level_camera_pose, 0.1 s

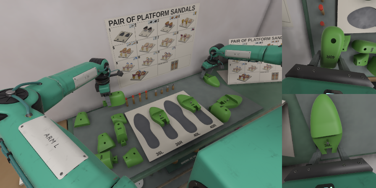R 433 584 902, -9 98 18, -90 0 -43, 55. L -217 495 582, 0 100 1, 22 1 -98, 54. Base. Camera 614, -5 62 78, 100 8 0
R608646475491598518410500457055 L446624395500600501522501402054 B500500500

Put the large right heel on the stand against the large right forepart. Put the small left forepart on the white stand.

R608646475491598518410500457045 L461623394500600500505500400044
